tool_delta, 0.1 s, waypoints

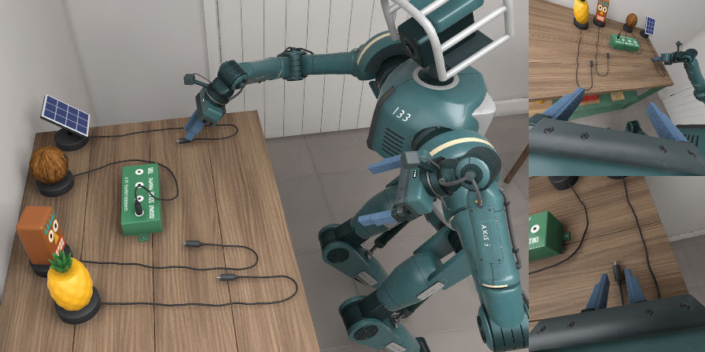R -211 971 1217, -60 79 -12, -18 1 98, 29. L 198 756 756, -72 61 33, 26 -21 94, 110. Base. Camera 1847, 0 68 73, 100 1 0

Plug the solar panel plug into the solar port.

R496500522500500500500 L500500500 B500501500
